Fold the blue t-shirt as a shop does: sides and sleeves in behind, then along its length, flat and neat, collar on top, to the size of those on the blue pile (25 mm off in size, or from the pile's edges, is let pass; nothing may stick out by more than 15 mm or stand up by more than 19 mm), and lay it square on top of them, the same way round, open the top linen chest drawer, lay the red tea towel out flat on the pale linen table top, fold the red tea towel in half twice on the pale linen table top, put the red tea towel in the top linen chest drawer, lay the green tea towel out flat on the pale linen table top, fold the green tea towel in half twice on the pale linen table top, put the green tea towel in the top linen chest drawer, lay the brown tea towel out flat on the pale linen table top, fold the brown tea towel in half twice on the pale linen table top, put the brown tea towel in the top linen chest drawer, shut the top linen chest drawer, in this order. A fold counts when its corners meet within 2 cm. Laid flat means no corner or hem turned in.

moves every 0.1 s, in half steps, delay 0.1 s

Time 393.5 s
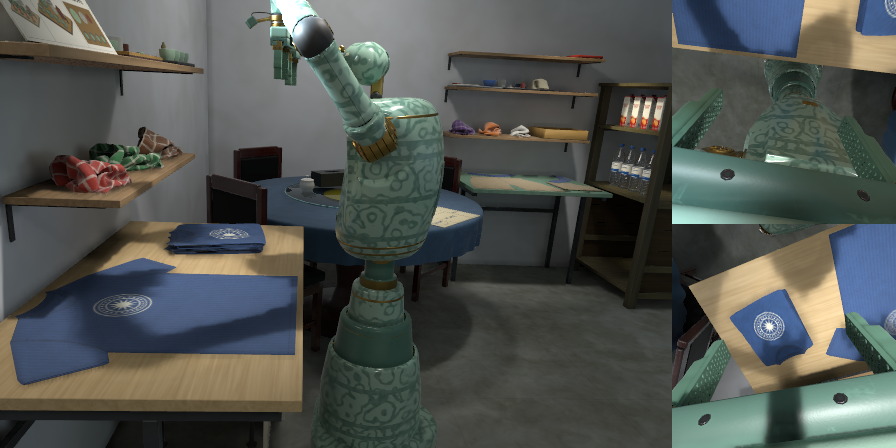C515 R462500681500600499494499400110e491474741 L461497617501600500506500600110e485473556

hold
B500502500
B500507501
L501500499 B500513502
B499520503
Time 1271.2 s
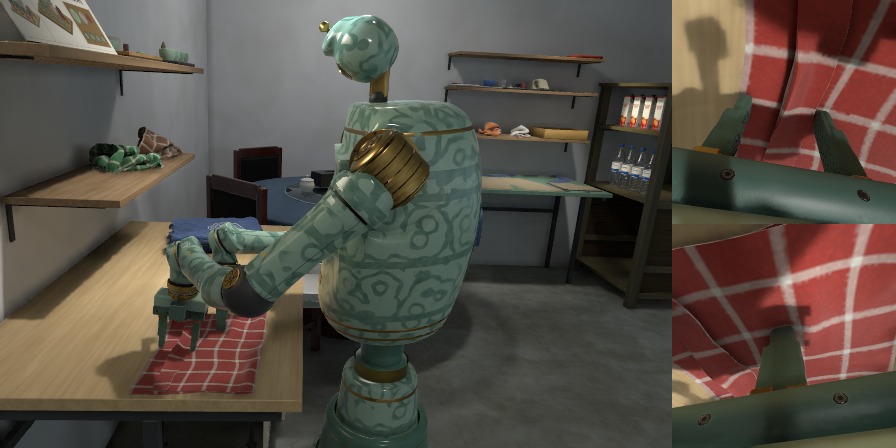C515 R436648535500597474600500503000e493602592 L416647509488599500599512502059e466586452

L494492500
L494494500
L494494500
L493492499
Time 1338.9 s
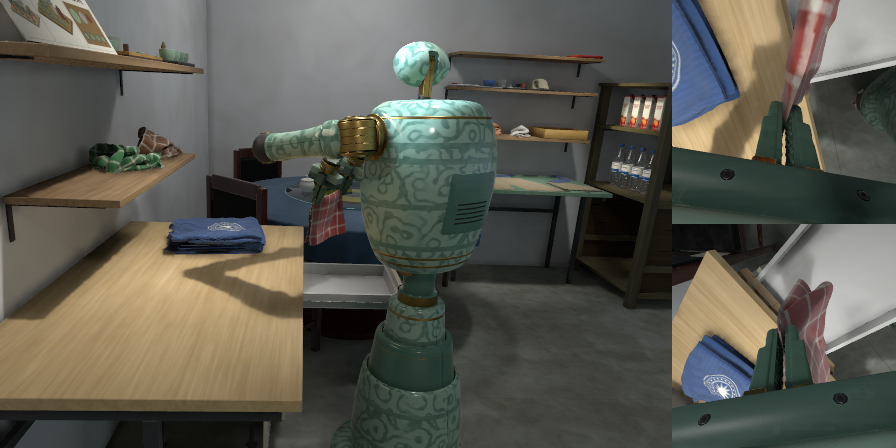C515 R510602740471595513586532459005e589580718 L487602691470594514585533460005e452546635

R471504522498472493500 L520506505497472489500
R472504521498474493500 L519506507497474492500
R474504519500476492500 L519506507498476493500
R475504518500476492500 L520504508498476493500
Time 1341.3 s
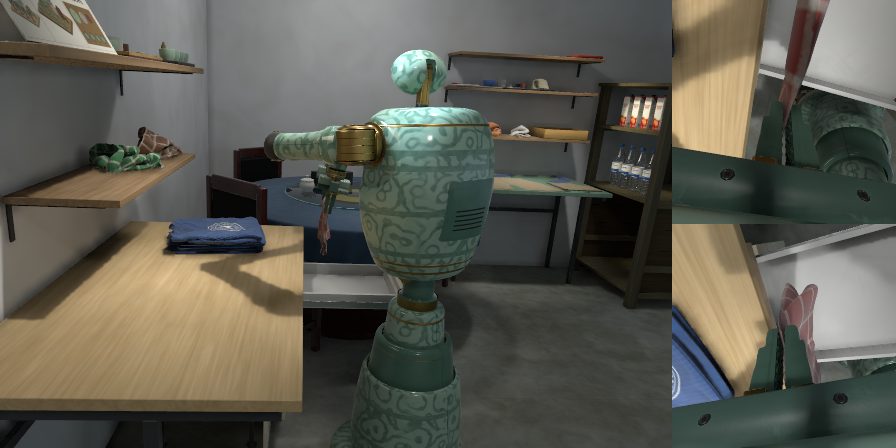C515 R495614750483599499598517503005e569575719 L497614696483598499598517504005e457548646

R500548500e504556510 L500548500e492530512
R500542500e503554511 L500542500e492530512
R501542499e503554511 L501540499e492530512
R501542499e503552511 L501542499e492530512
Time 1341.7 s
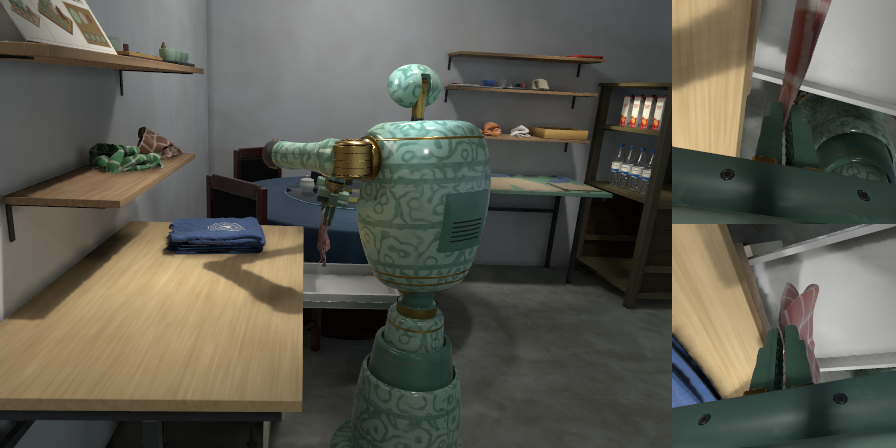C515 R495625750483599499599517503005e569587722 L497625696483599499598517503005e455555649

R501542499e503550514 L501542499e493528513
R500542500e503550514 L500542500e493530513
R500540500e503550514 L500538500e493528513
R500538500e505548515 L501540499e493528513
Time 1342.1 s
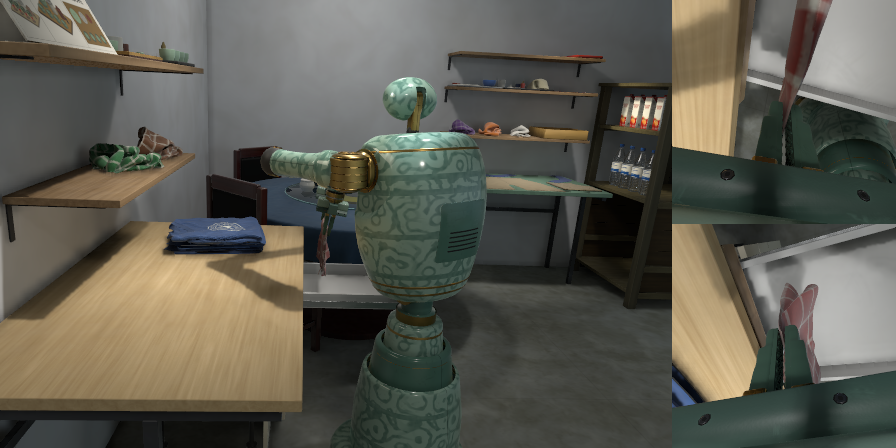C515 R495634750483599499599517503005e570598725 L497634696483599499598517503005e454561652

R501540499e505548518 L501540499e492528514
R501542499e506548520 L500540500e493528516
R501538499e508544521 L500538500e493524516
R500532497e506540522 L501536499e495518517
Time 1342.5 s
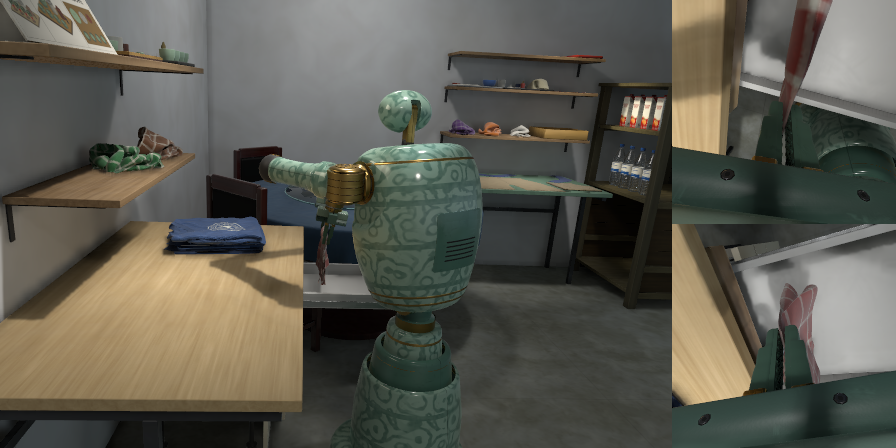C515 R495643750483599499598517503005e571608729 L497643696483599499598517503005e452567655

R501524499e506536528 L501526499501500501500e495512517
R501512499e508518524 L501514499e497500511
Re506502514 Le502490504
L501496499
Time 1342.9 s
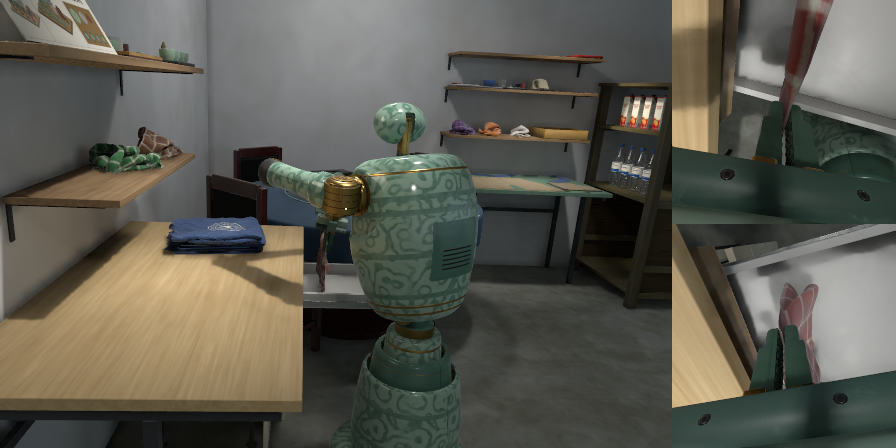C515 R495647750483599499598517503005e572612734 L497648697483598499598517503005e452567657

hold
hold
hold
hold
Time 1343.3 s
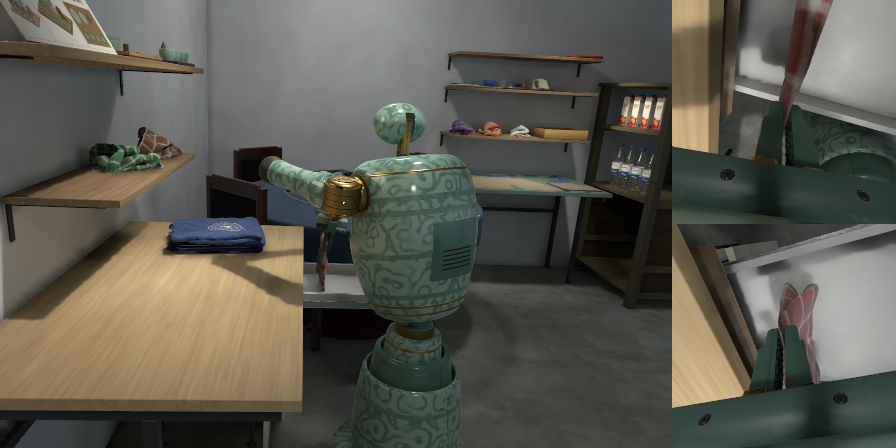C515 R495647750483599499599517503005e572612733 L497647696483598499598517503005e452567657

hold
hold
hold
hold
R501522499500500503500 L501522499
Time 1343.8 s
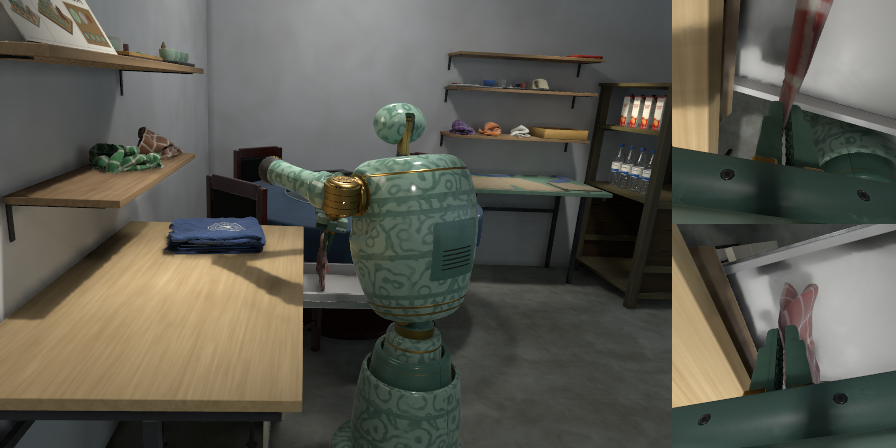C515 R495647750483599499599517503005e572612733 L497647696483598499598517503005e452567657

R500544500502500504500 L501546499501500501500
R500552500502500504500 L501552499500500503500
R500544500502498504500 L501546499502500504500
R503538500500498506500 L501538499502498504500
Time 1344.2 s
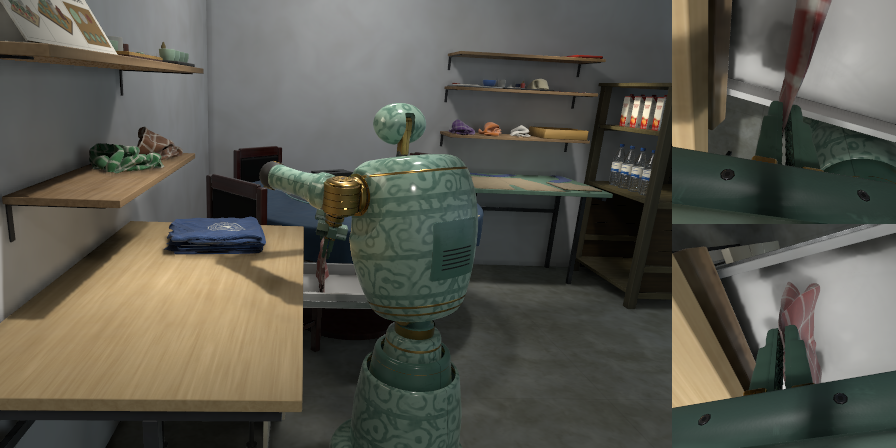C515 R495656750481598500598519504005e574617731 L497656696481598499598519503005e453574659

R506530500 L504532498
R511522500500500503500 L511522500500500503500
R520518499500500503500 L520516499
R533512501500500503500 L533512501500500503500
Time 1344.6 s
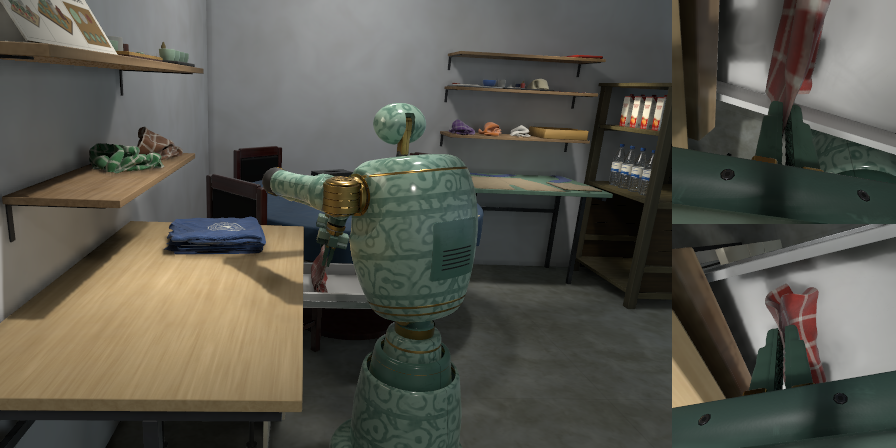C515 R497662750478598499598522504005e578621730 L499662696479598499598521503005e456577662

R542512499500500503500 L542512502500500503500
R547512500500500503500 L547512500502500504500
R542512502500500503500 L542510499
R525506499 L528506499
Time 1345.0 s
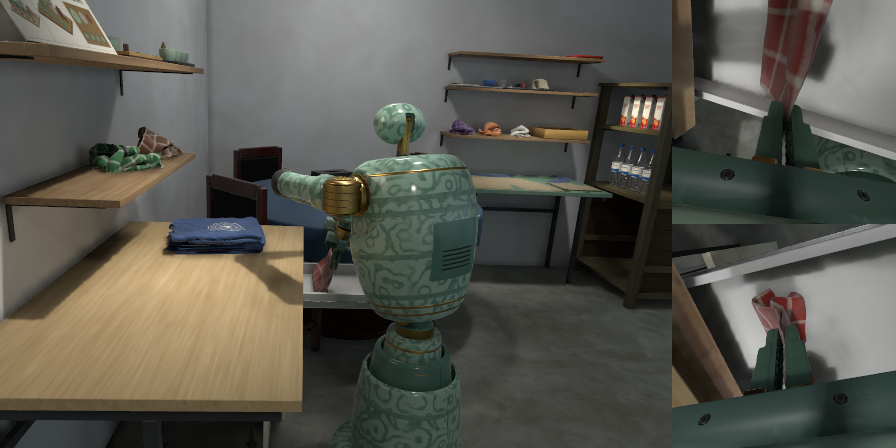C515 R506665750476597500597524504005e588625731 L508665696476597499597524503005e464579667

R510502498
hold
hold
R500498500
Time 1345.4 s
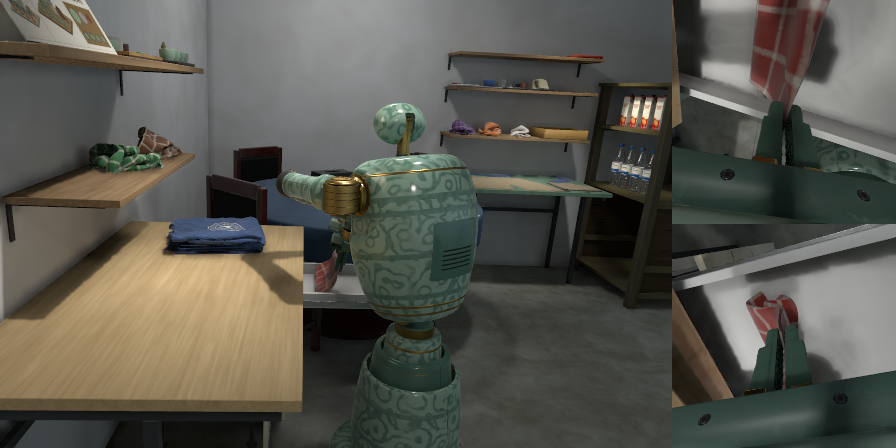C515 R508666750475597499597525504005e590625731 L510666697477597500597523503005e465580668

hold
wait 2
R489470497500500497500 L487470499500500497500
R477442498500500492500 L476442499500500494500
R472434498501498490500 L470434497500498492500
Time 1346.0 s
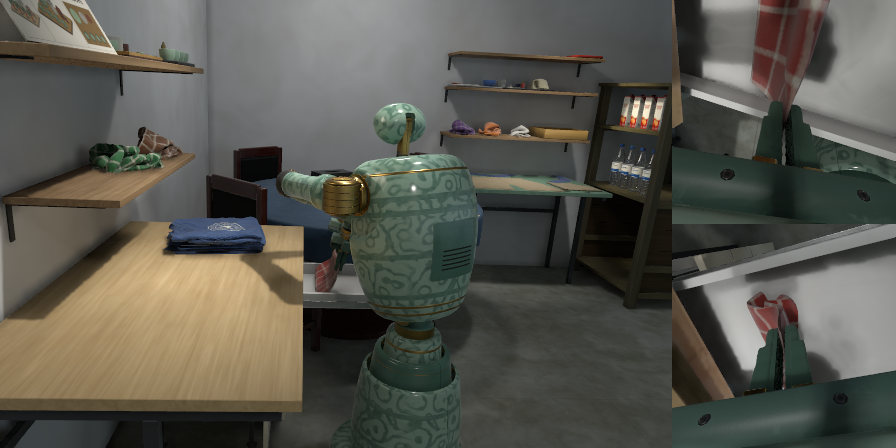C515 R506662750477597499597523503005e586621733 L508661697478598500597522503005e461575666

R470446497501498490500 L470446497498498490500
R469454498500500492500 L469454498498500490500
R469462498498500490500 L469462498501500490500
R467468497501500490500 L467470497501500490500
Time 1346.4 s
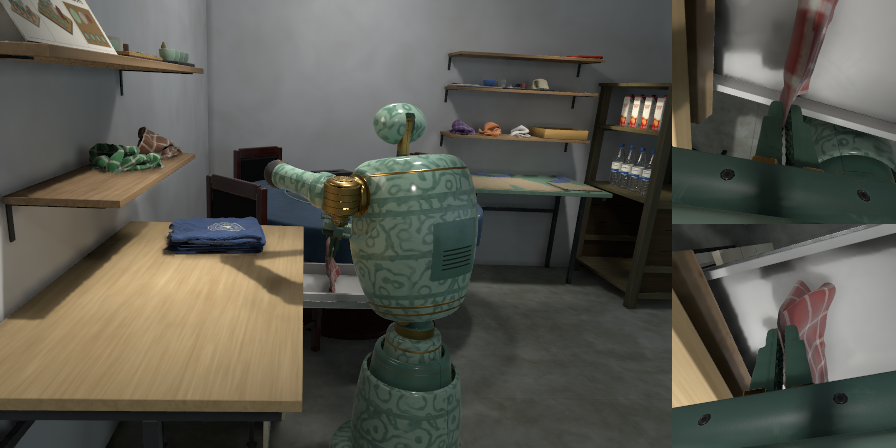C515 R500651750484599499599516504005e576613735 L501650696485599499599515503005e453569658

R465470497501500490500 L466474498500500492500
R465478497501500490500 L463480498500500492500
R466486498501500493500 L466486498500498492500
R479492499501500496500 L479492499500498494500
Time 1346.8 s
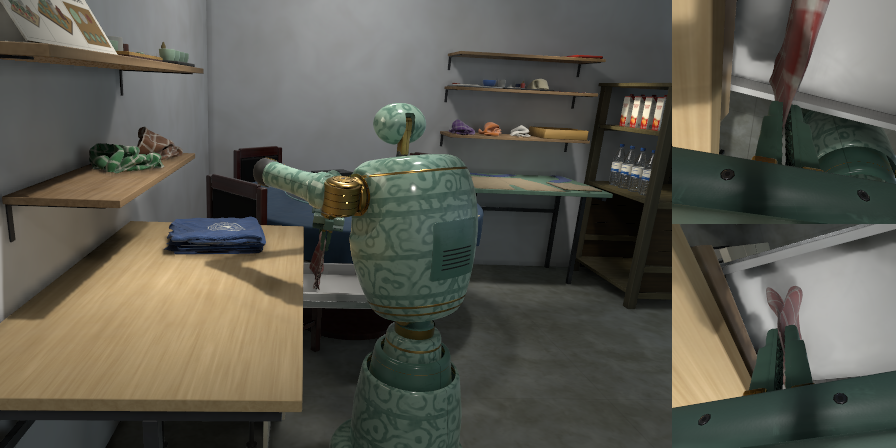C515 R492646749491600500600509504005e564606732 L494646696492600500600508503005e446568650

R493496499
hold
hold
hold
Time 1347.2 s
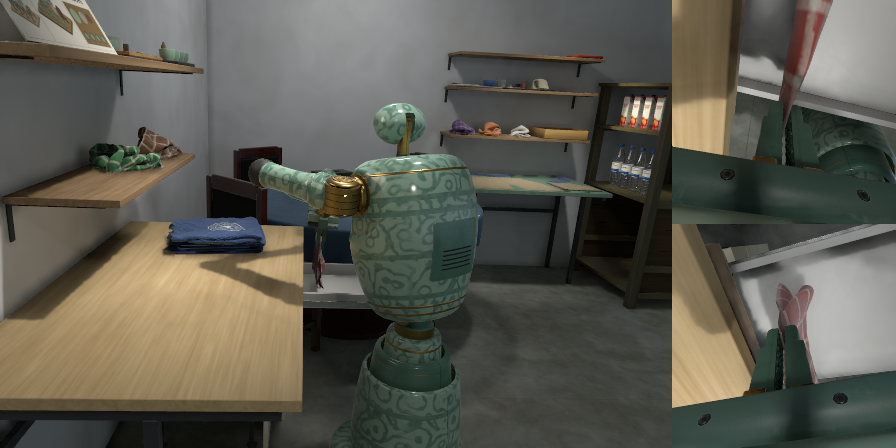C515 R490645750492600500600508504005e563605732 L492645696493600500600507504005e445568650

hold
hold
hold
hold
